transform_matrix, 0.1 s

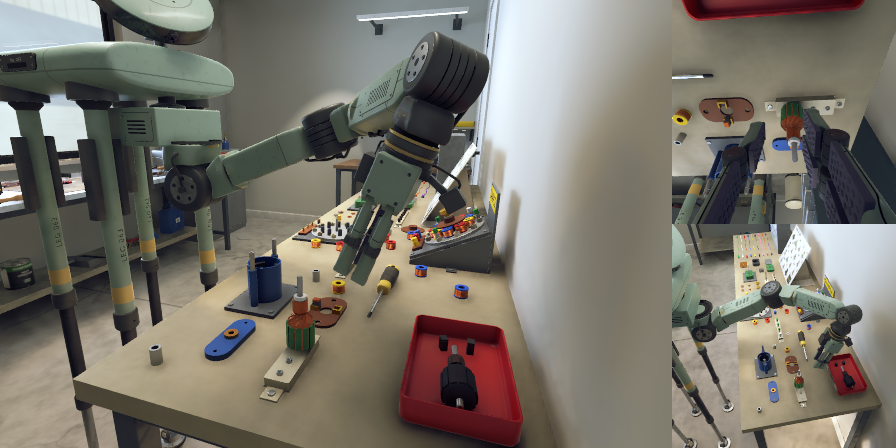R 721 -234 157, -37 -1 -93, 3 -100 0, 35. Base. Camera 872 -671 331, -38 89 -26, 92 39 1
matrix: 0.930 0.031 -0.367 0.721 0.028 -1.000 -0.013 -0.234 -0.367 0.002 -0.930 0.157; gripper: 0.035
base: 0.000 0.000 0.000

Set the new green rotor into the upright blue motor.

matrix: 0.927 -0.272 -0.258 0.698 -0.264 -0.962 0.066 -0.238 -0.267 0.007 -0.964 0.164
